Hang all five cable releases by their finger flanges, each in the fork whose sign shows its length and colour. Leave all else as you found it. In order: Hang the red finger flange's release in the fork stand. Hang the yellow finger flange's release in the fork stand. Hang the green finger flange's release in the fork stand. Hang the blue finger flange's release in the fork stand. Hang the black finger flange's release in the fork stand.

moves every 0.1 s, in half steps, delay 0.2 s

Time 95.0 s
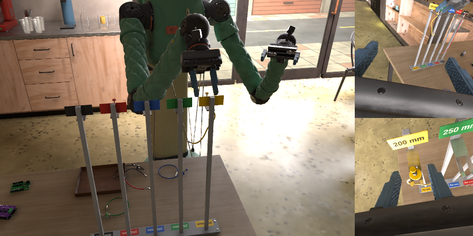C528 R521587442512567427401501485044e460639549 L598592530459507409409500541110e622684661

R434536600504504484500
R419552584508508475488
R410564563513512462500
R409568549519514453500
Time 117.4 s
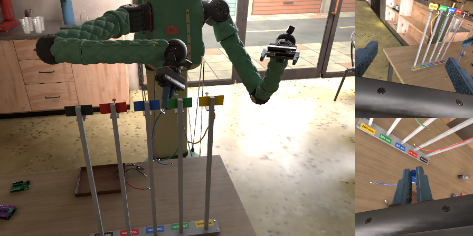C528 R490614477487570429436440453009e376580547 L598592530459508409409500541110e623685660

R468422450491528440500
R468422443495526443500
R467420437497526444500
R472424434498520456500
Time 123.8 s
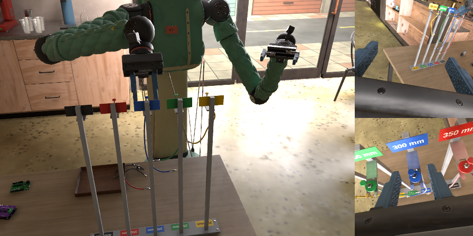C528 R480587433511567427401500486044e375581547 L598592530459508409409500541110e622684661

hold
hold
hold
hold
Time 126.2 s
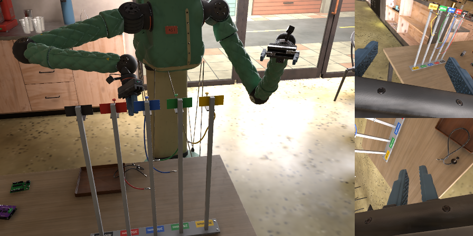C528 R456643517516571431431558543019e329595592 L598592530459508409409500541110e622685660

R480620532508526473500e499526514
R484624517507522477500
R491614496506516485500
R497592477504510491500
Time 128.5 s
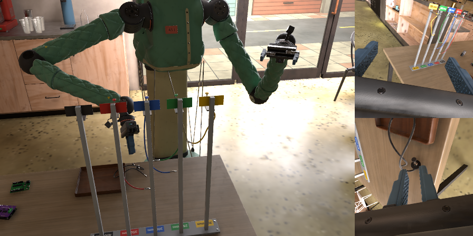C528 R451690517518573434461567563019e330610596 L598592530459508409409500541110e622685660

R507524479e520524484
R506516485e515518487
R504510491
R503504495
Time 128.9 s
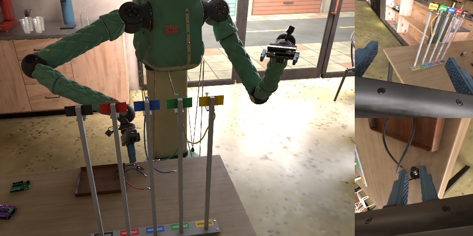C528 R453697511518573434461567563019e333614594 L598592530459508409409500541110e622685660

hold
hold
R500496502500500500481
hold
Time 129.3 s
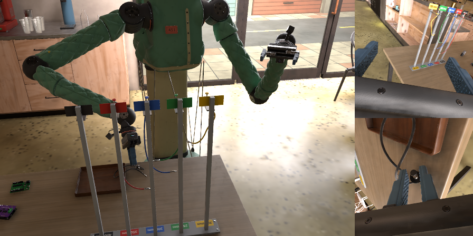C528 R453699509518573434461567563019e334616593 L598592530459508409409500541110e622685660

hold
hold
hold
hold
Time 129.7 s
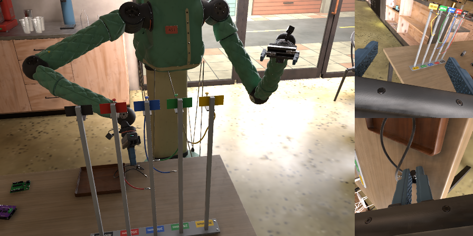C528 R453699509519573434461567563009e334615593 L598592530459508409409500541110e622685660

hold
hold
R501498504
hold
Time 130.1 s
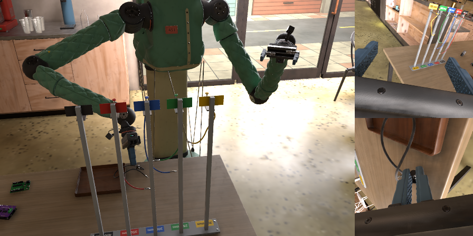C528 R453699509519573434461567563009e334615593 L598592530459508409409500541110e622685660

hold
hold
hold
hold
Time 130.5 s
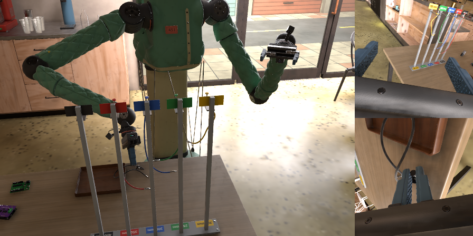C528 R453699509518573434462567563009e334615593 L598592530459508409409500541110e622685660

hold
hold
hold
hold
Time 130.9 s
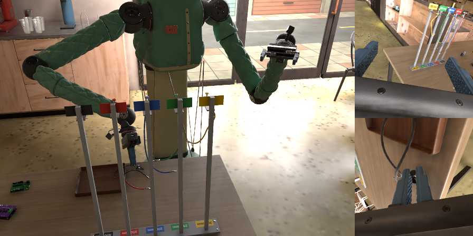C528 R453699509518573434462567563009e334615593 L598592530459508409409500541110e622685660

R502468500
R500436498500500502500
R500400492499498504500
R499382485496494507500e490454491
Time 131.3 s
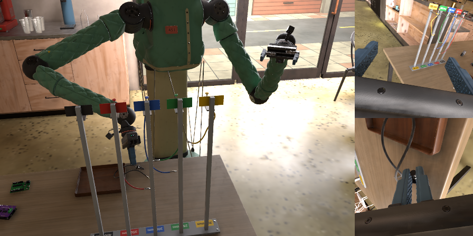C528 R453697509518573434462567563009e334615593 L598592530459508409409500541110e622685660

R500368475493486513500e490448490
R495370470492482519500e494452488
R494372464490476524500e497456487
R491374459489472530500e499458485
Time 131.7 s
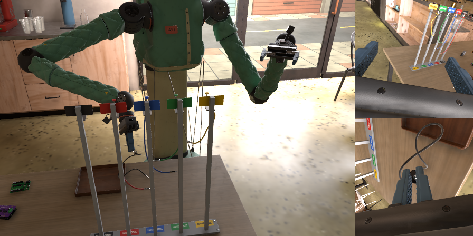C528 R453676506518572433455567560009e331605592 L598592530459508409409500541110e622684661

R490374455488470532500e502460484
R486376452488472532500
R483378447488472532500
R482382445488472532500
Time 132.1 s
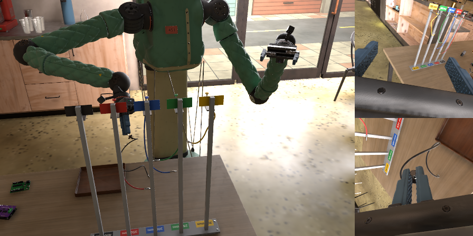C528 R451651497516571431433559545009e330595591 L598592530459508409409500541110e622685660

R483388441488472532500
R480386436488472532500
R478390433488474532500e519476470
R475392429488474534500e517474471
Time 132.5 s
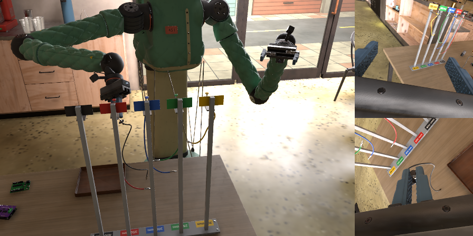C528 R447627485515569429414544525009e330589589 L598592530459508409409500541110e622685660

R476396427488472534500
R475398422490474535500
R476404417490476533500
R477410413491478529500
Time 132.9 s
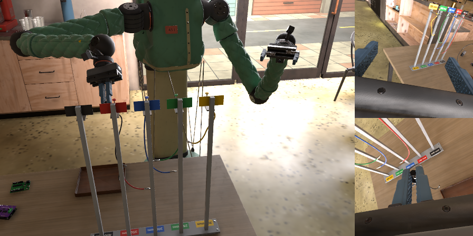C528 R442605470513566426403524504009e333583584 L598592530459508409409500541110e622684661

R480420415493484521500
R485432423495490513500
R494450439496496507500e538492458
R500466455497498503500e535494463
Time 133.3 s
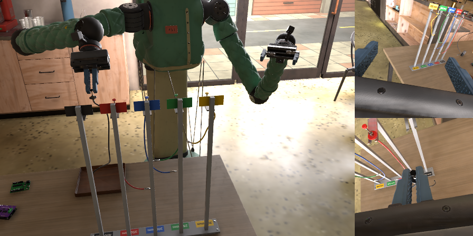C528 R437588452512565425401504488009e339580576 L598592530459508409409500541110e621684661

R503478476e524496475
hold
R501496504
hold
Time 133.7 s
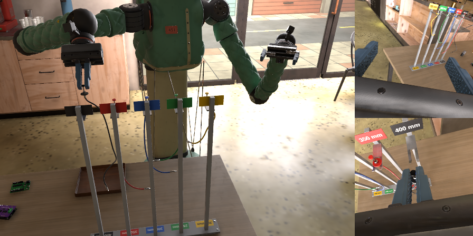C528 R436581442511564424401501486009e344578571 L598592530459508409409500541110e622684661

hold
hold
hold
hold
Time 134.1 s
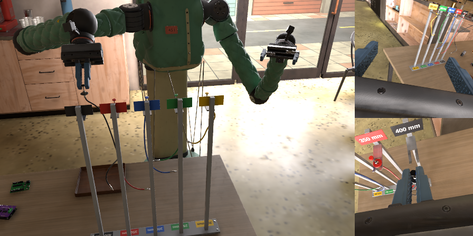C528 R436581442511564424401501486009e344578571 L598592530459508409409500541110e622685661

hold
hold
hold
hold
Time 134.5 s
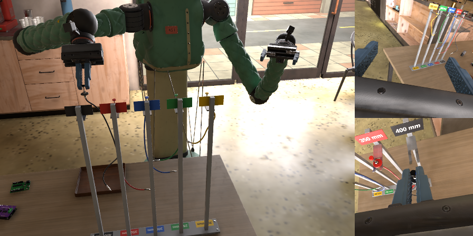C528 R436581442511564424401501486009e344578571 L598592530459508409409500541110e622685661

hold
hold
hold
hold
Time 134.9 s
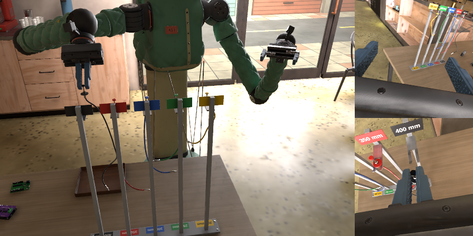C528 R436581442511564424401501486009e344578571 L598592530459508409409500541110e622685661

R504502493502500500500
R505506479
R507508469504500501500
R506504464503500503500
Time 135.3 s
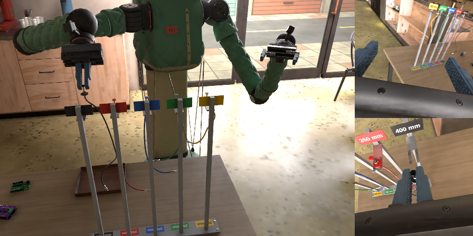C528 R436581441511565424401501486009e345578570 L598592530459508409409500541110e622685661

R509502463
R508500465
R507498471
R505498477500502500500
